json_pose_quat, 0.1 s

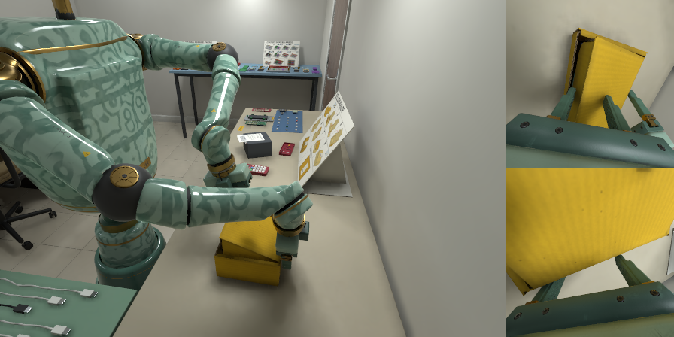R 583 -126 901, 4 36 -93, 1 93 36, 90. L 447 -69 960, 31 -1 -95, 95 -1 31, 51. Base. Camera 577 -614 1416, -15 85 -51, 99 17 -1
{"right": {"position": [0.583, -0.126, 0.901], "rotation": [0.019, 0.010, 0.983, 0.181], "gripper": 0.090}, "left": {"position": [0.447, -0.069, 0.960], "rotation": [0.114, 0.703, 0.693, 0.109], "gripper": 0.051}, "base": [0.000, 0.000, 0.000]}

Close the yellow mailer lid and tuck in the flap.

{"left": {"position": [0.447, -0.069, 0.959], "rotation": [0.109, 0.704, 0.693, 0.110], "gripper": 0.050}}
